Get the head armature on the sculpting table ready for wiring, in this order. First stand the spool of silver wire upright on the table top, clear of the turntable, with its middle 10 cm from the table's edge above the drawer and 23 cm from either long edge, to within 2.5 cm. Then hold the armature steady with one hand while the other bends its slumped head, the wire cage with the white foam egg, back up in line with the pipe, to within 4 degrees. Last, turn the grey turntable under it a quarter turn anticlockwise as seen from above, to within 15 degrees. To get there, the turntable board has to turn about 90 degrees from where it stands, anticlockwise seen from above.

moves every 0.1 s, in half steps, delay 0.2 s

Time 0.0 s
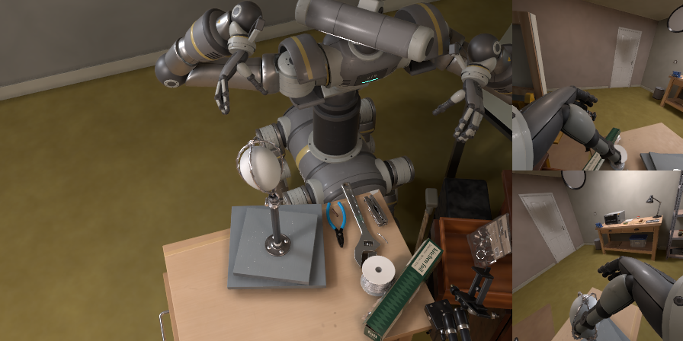C552 R472736484540559431413501450081t513490603i518589604m503590605r489590602l476588586e419763545 L589760481432565466471518594081t513510603i518411604m503411605r489410602l476412586e662797532

hold
Rt500499500i500502500
Rt500493497i500508496m500505498r500502499
Rt499487492i500515491m500512493r500508496l500504497
Rt500483488i500518488m500514491r500515490l499508494
Rt499486489i500515489m500513490r500516489l498514487
Rt499491492i500511490m500511491l498515486
Rt501496496i500508492r500508494
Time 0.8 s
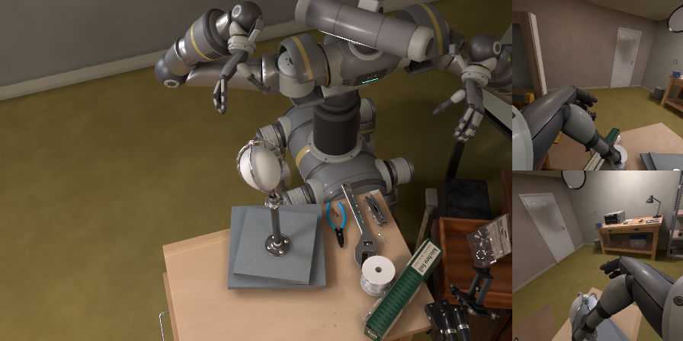C552 R472736484541559431413501450081t512478597i518600599m503600600r489597598l477590584e419763545 L589760481432565466471518594081t513510603i518411604m503411605r489410602l476412586e662797532

Rl499506493
Ri500499500m501500500r500500499l500501499
R504500495500498500500t500503504i500493506m500496504r500494504l501496504
R511498491500492500500t500504505i500493506r500495504e501496502
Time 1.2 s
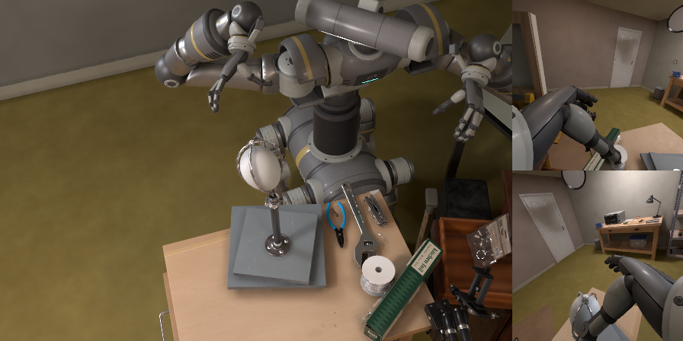C552 R472736484541559431413501450081t513469589i518611590m503610591r489610589l475604571e419763545 L589760481432565466471518594081t513510603i518411604m503411605r489410602l476412586e662797532

R522496482500486500500t500504504m500495504r500496503e498494504
R530496472497480499500t500503502i500498501e501494490
R537496465497474499500i500499500m500499500
R543494459500468500500t500503502i500496502m500498501
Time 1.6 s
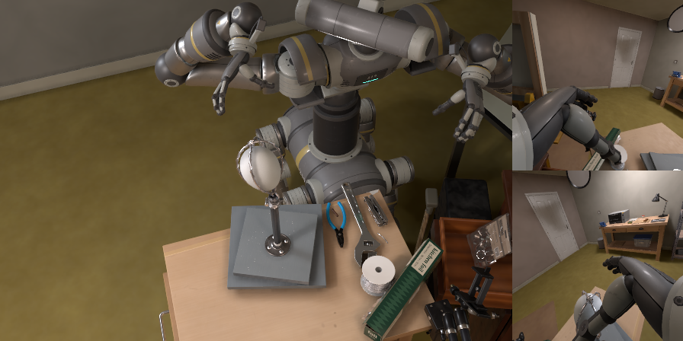C552 R475735482544559433416501446081t513473593i518605595m503606595r489605592l476600575e419762545 L589760481432565466471518594081t513510603i518411604m503411605r489410602l476412586e662796532

R545494455500466500500t500499500i500500499m500500501l500501499
R545494455497468499500t499500500i500501499l500500501
R543494459496470498500t500500499i500502499
R541494463497472499500l500500501e515516432
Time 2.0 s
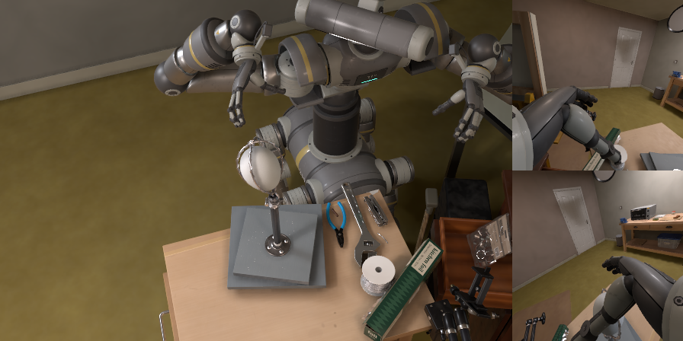C552 R484734474558559444431501428081t513475595i517602596m503604596r489604592l476600575e420763535 L589760481432565466471518594081t513510603i518411604m503411605r489410602l476412586e662797532

R533494470499478498500
R524498478499486498500
R513498490500492500500
R503498498500496500500
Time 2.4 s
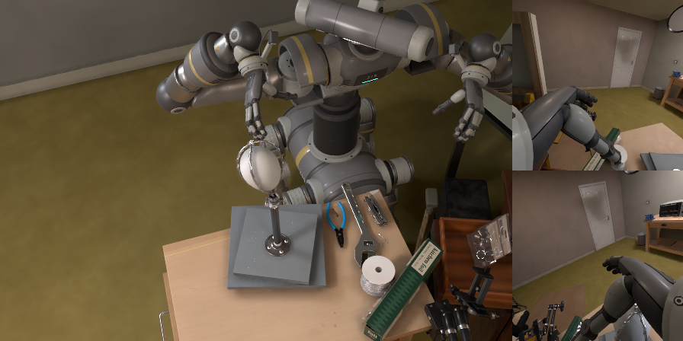C552 R494733466569558457447500415081t513475594i518604595m503605597r489604592l476600576e423766521 L589760481432565466471518594081t513510603i518411604m503411605r489410602l476412586e662797532

R501500497
hold
hold
R500500500 L500502500
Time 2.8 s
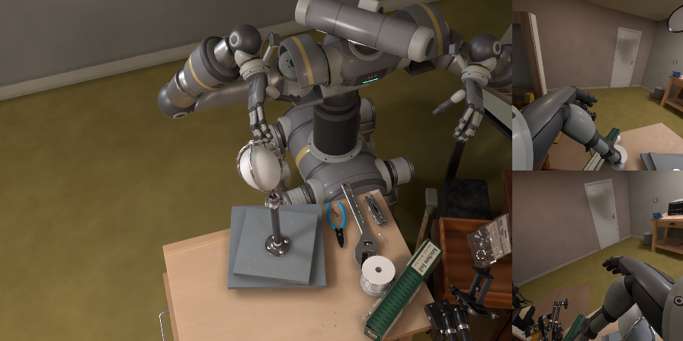C552 R495733465571557459450500413081t513475594i518604595m503605597r489604592l476600576e424766518 L589760481432565466471518594081t513510603i518411604m503411605r489410602l476412586e662797532

R500502500e493490519 Le499502510
Re489480535 L502502499e497500521
R500500500e487472543 L500502500e496496531
Re486466546 Le495496538
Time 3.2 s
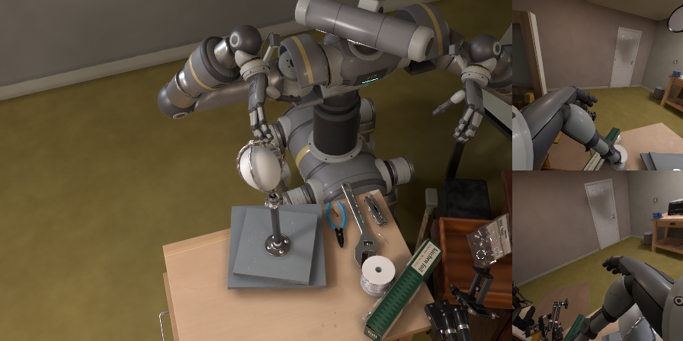C552 R495733464571557459450500413081t513475594i518604595m503605597r489604592l476600576e423766520 L589760481432565466471518594081t513510603i518411604m503411605r489410602l476412586e662797533

R501506497e486464546 Le492494545
Re486462546 Le490490549
Re487458543 Le490488553
Re489458535 Le489484554
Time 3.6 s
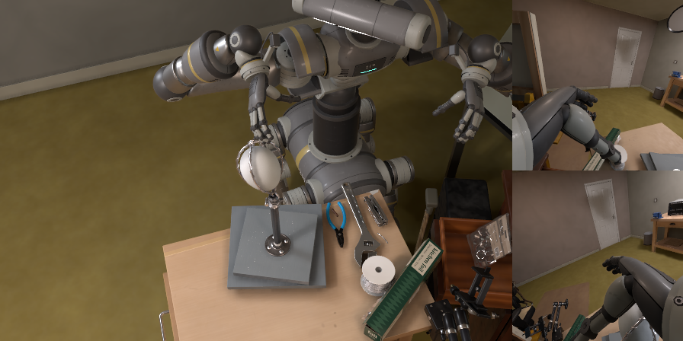C552 R495733464571557459450500413081t513475594i518604595m503605597r489604592l476600576e420759529 L589760481432565466471518594081t513510603i518411604m503411605r489410602l476412586e661795541

Re488460531 Le488482552
Re489460528 Le487480551
R500502500e491460527 Le487478548
R500500500e492462521 Le488478545
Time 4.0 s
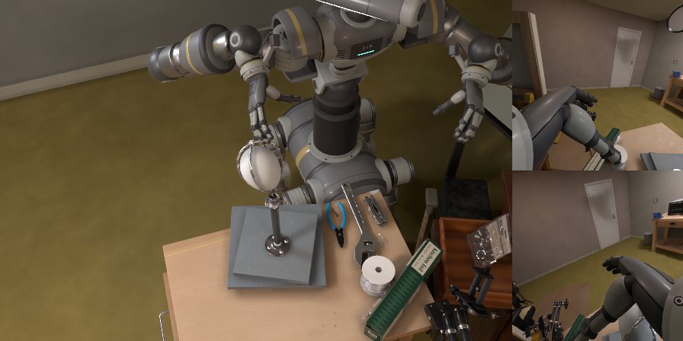C552 R495733465571557459450500413081t513475594i518604595m503605597r489604592l476600576e417748539 L589760481432565466471518594081t513510603i518411604m503411605r489410602l476412586e658791555

R500500500e493464519 L500500500e488476541
Re493468516 Le487476536
Re494472513 Le490480530
R500498500e496478509 L501500502e491484524
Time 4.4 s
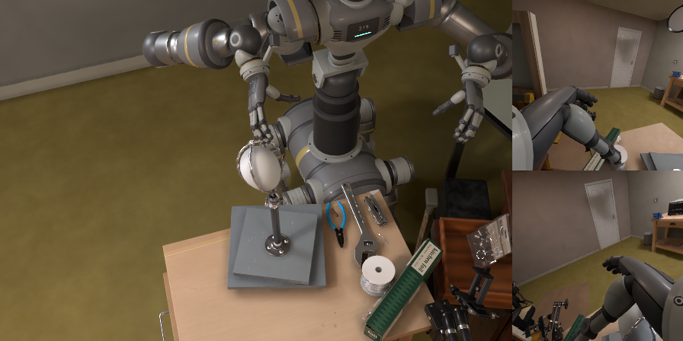C552 R495733465571557459450500413081t513475594i518604595m503605597r489604592l476600576e416742543 L589760481432565466471518594081t513510603i518411604m503411605r489410602l476412586e656787562

Re497482507 L502498499e494486518
L500496500e496488509
R499498503 Le499494506
hold
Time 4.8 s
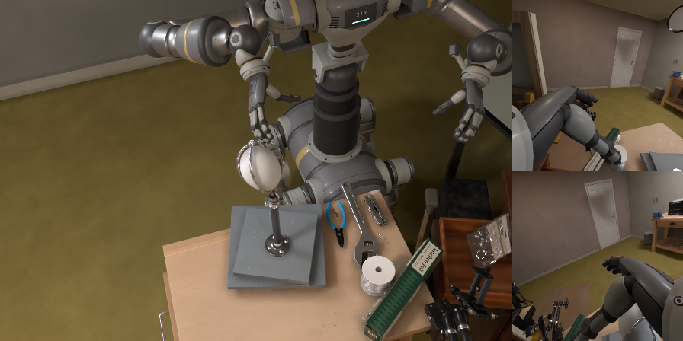C552 R495733465571557459450500413081t513475594i518604595m503605597r489604592l476600576e415736546 L589760481432565466471518594081t513510603i518411604m503411605r489410602l476412586e654782568

R500498500
hold
hold
hold
R511510503499500498500
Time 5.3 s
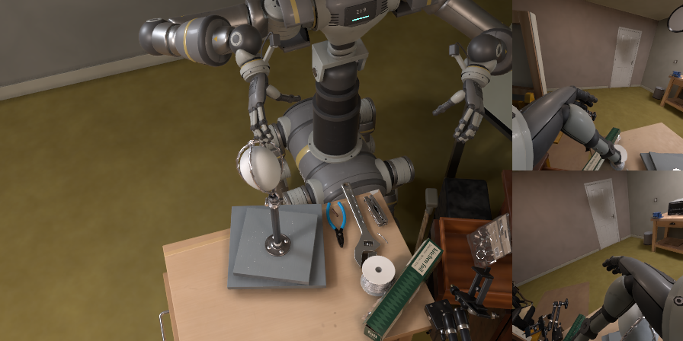C552 R495733465571557459450500413081t513475594i518604595m503605597r489604592l476600576e415736546 L589760481432565466471518594081t513510603i518411604m503411605r489410602l476412586e654782568

R524522501500500496500
R544538499503502493500
R561552495506502494500
R570564492507502493500
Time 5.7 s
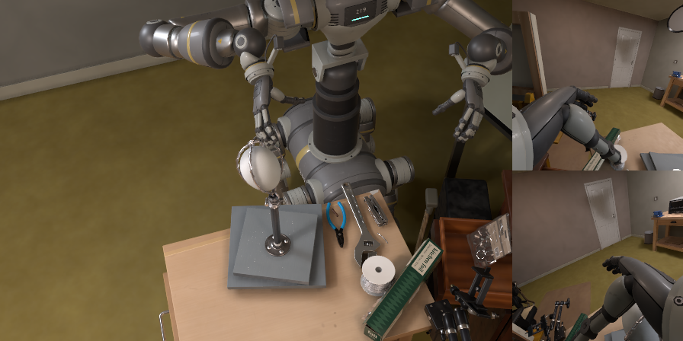C552 R501737465572556459450502414081t513475594i518604595m503605597r489604592l476600576e416737542 L589760482432565466471518594081t513510603i518411604m503411605r489410602l476412586e654782568

R572570491509504495500
R566574489509506495500
R562580490510506496500
R550588497509508499500
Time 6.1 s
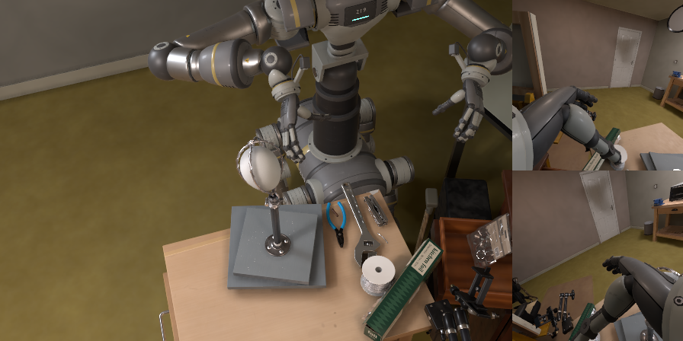C552 R514750463574555460448509415081t513475594i518604595m503605597r489604592l476600576e421743530 L589760481432565466471518594081t513510603i518411604m503411605r489410602l476412586e654782568

R536592506506510501500e530540465
R523596514503510501500
R513598518502510499500
R506602517501510502500
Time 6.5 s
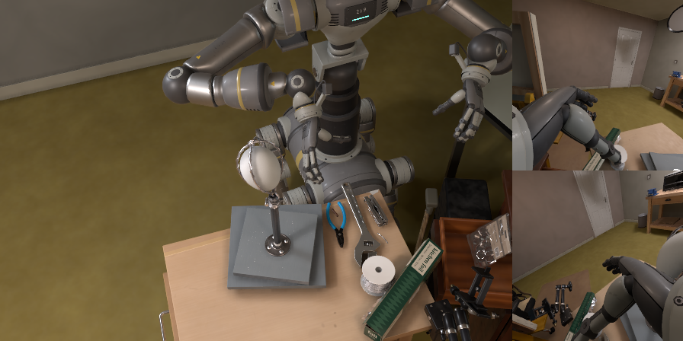C552 R524770463571557459443513419081t513475594i518604595m503605597r489604592l476600576e429753518 L589760481432565466471518594081t513510603i518411604m503411605r489410602l476412586e654782568

R504602514499510503500
R506602510498510504500e523552495
R512600504496510505500e530554491
R521598492497510507500
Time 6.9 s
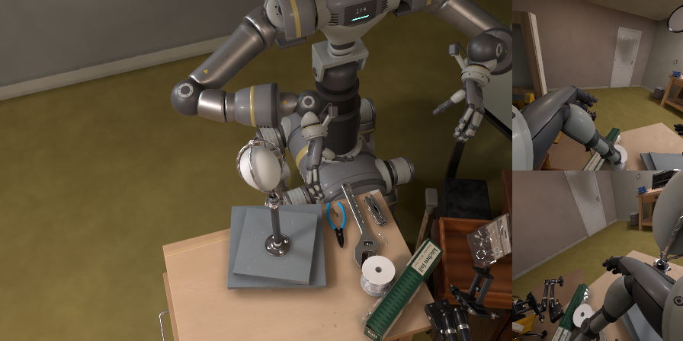C552 R525793467568557454437513424081t513475594i518604595m503605597r489604592l476600576e433763517 L589760481432565466471518594081t513510603i518411604m503411605r489410602l476412586e654782568

R528594480497508507500
R534590472495506508500
R537588465496504509500e556570499
R537584458498502508500e556574507
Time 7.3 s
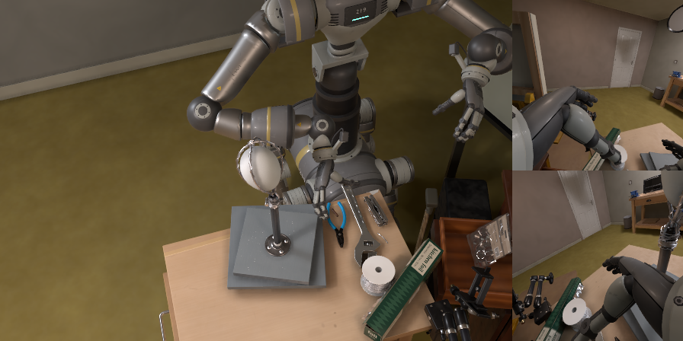C552 R530814464562559448431508428081t513475594i518604595m503605597r489604592l476600576e441777515 L589760481432565466471518594081t513510603i518411604m503411605r489410602l476412586e654782568

R535582455498500508500e555560506
R530576453498498508500e550538497
R524566455499496506500e542522493
R516552464500494504500e530516495
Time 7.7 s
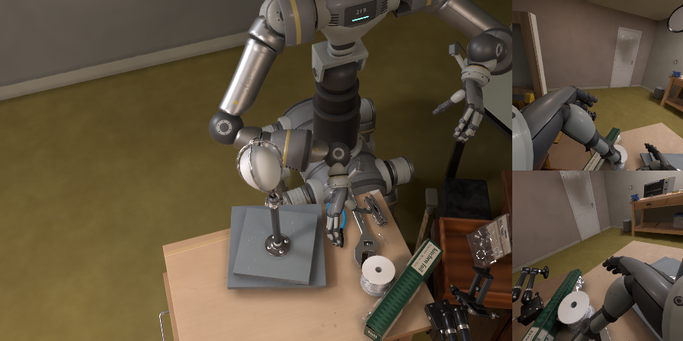C552 R538833454557562446430502428081t513475594i518604595m503605597r489604592l476600576e454791515 L589760481432565466471518594081t513510603i518411604m503411605r489410602l476412586e654782568

R509534476e520514502
R502516487e509510504
hold
R500500500
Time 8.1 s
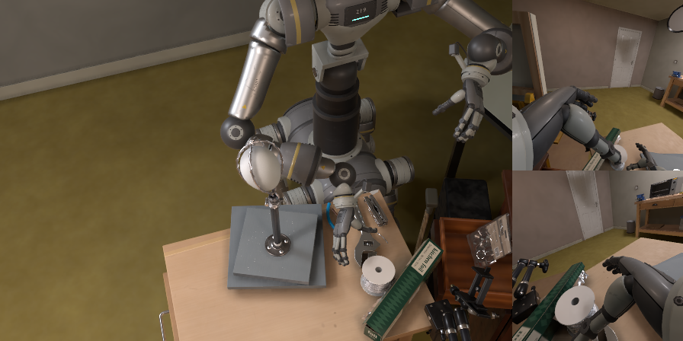C552 R541843448557563448433500426081t513475594i518604595m503605597r489604592l476600576e461796515 L589760481432565466471518594081t513510603i518411604m503411605r489410602l476412586e654782568

hold
R502502499 L500500500
R507508493
R517518485t500498499i500497502m500497502r500500501l501498502
R529530475t500501502m500496502r500497503
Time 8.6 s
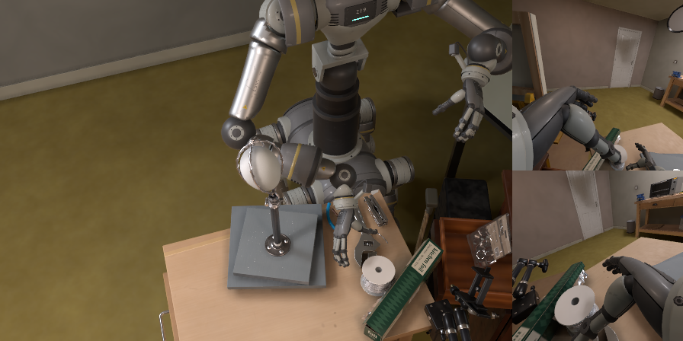C552 R541844447557564448433500426081t513475594i518604595m503605597r489604592l476600576e462796515 L589760481432565466471518594081t513510603i518411604m503411605r489410602l476412586e654782568

R535540469t500503503i500495503m500495503r500495504l500497503e553530505
R538540470t500507505i500494504m500494504r500492505l500495504e556530507
R533538473t500509505i500493504m500495503r500494504
R526528474t500509505m500494503r500495503l500495503
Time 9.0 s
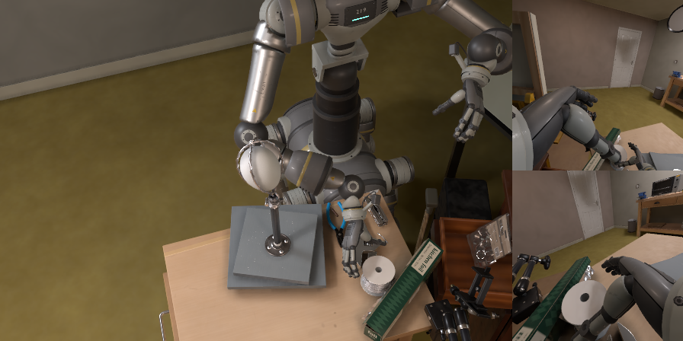C552 R548851442557564448433500426081t513477596i517600598m504600599r489601596l476597579e470800515 L589760481432565466471518594081t513510603i518411604m503411605r489410602l476412586e654782568

R520522483t500507504i500495503m500494503r500495503l500495503
R511510491t500501500r500495503
Ri500497502l500498502
Rt500509503m500499500
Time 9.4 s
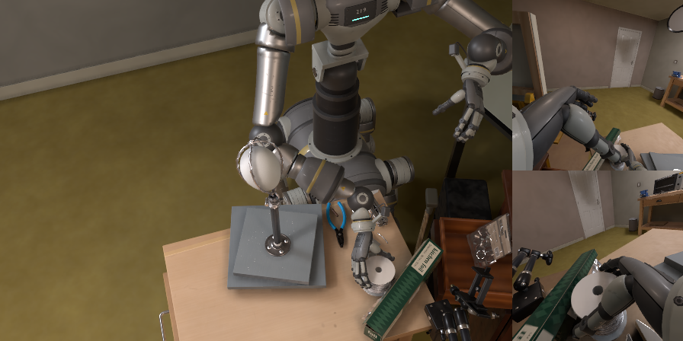C552 R553857437557563448433500426081t513486602i517593602m504593603r490594600l476590583e480803515 L589760481432565466471518594081t513510603i518411604m503411605r489410602l476412586e654782568

Rt500512505i500497501m500499500r500496501l500497502
Rt500499500i500499501m500499501r500498501l500500501
Ri501500500m500496501r500495500l500498502
Ri500499501m500493501r500493500l500496502
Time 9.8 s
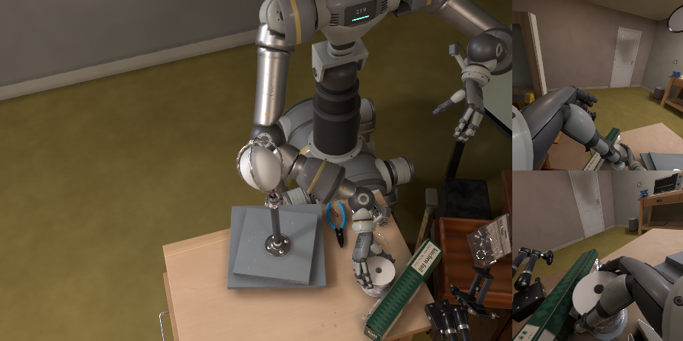C552 R554856437557563448433500426081t513490603i518592603m504591604r490590602l476588585e481804514 L589760481432565466471518594081t513510603i518411604m503411605r489410602l476412586e654782568

R500502500m500490500r500490500l500493504
Rm500489500r500490500l500492504
Rt499509503i499495501m500499500r500499500l500499500
Rt499525506i500490503m500499501
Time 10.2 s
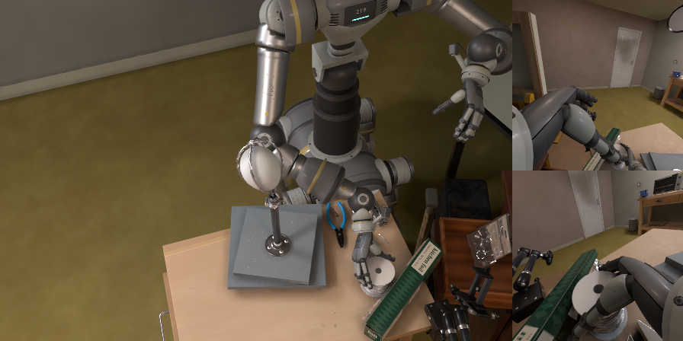C552 R553857437557563448433500426081t514484601i518592603m504584605r490583602l477582589e481803514 L589760481432565466471518594081t513510603i518411604m503411605r489410602l476412586e654782568

Rt499537507i500486504m500497501r500502500l500503499
Rt500537504i499484504m500491500r500495501
Rt498530502i498480504m500487500r500492501
Rt498529502
